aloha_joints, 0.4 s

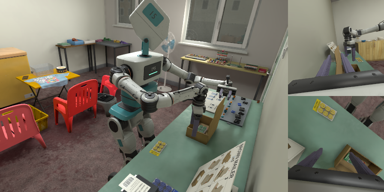R joints 81 18 -78 82 80 -97 35, 506 -63 899, 0 1 -100, -45 89 1, 114. L joints 51 40 -29 51 137 -88 94, 584 225 1029, 15 -99 0, -99 -15 0, 40. Torso joints 340. Base. Camera 764 -951 1520, -52 73 -44, 80 60 5
[0.883, 0.696, -0.505, 0.897, 2.389, -1.534, 1.642, 0.31, 1.416, 0.320, -1.367, 1.428, 1.404, -1.688, 0.614, 0.89, 0.340, 0.000, 0.000, 0.000]

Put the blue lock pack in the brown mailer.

[0.882, 0.696, -0.506, 0.897, 2.388, -1.533, 1.641, 0.31, 1.411, 0.620, -1.375, 1.554, 1.439, -1.665, 0.103, 0.89, 0.341, 0.000, 0.000, 0.000]
